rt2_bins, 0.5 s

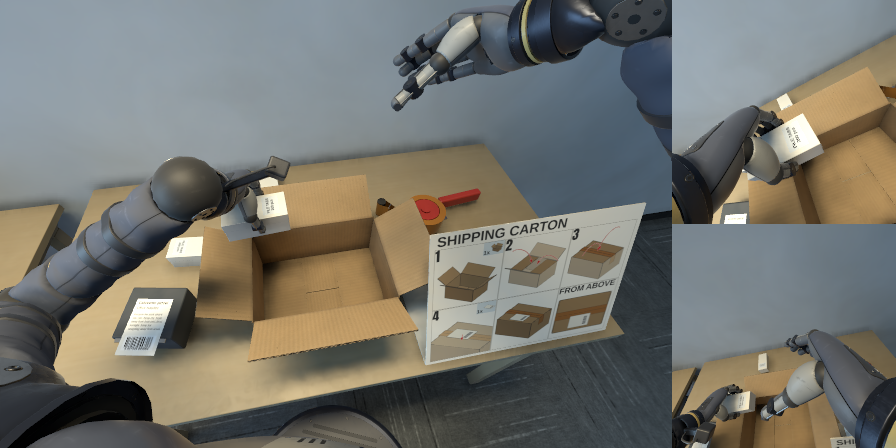R 511 9 496, -8 74 -66, 100 3 -9, 96, tips 15 -12 123, 21 106 124, 4 106 125, -13 107 122, -28 104 102. L 446 227 250, 8 -17 -98, -91 -42 -1, 49, tips 15 -18 124, 21 -81 125, 4 -82 125, -12 -82 122, -27 -83 109. Base. Head 12 53. Camera 123 15 693, 59 12 -80, 20 -98 0

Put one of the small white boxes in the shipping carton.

0 128 128 128 128 128 128 0 128 128 128 128 128 128 128 128 128 128 128 128 128 128 128 116 85 84 127 129 119 165 128 128 128 128 127 129 128 128 128 128 128 128 127 129 129 128 128 128 128 128
